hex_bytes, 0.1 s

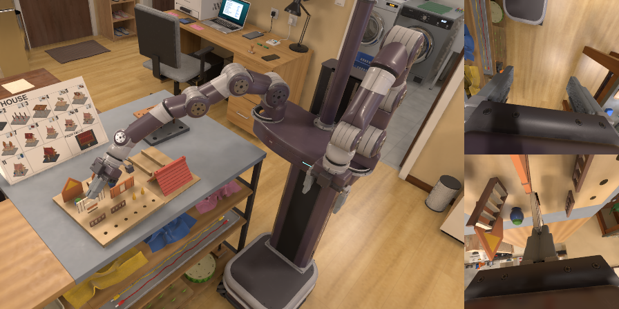R -384 922 860, -44 71 -55, 78 0 -62, 4. L 343 715 722, -1 100 0, 73 0 -68, 94. Base. Camera 1013, 7 63 78, 99 -11 0

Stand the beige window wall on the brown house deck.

7B380E75B800800800FFF800800800800800800000800800800
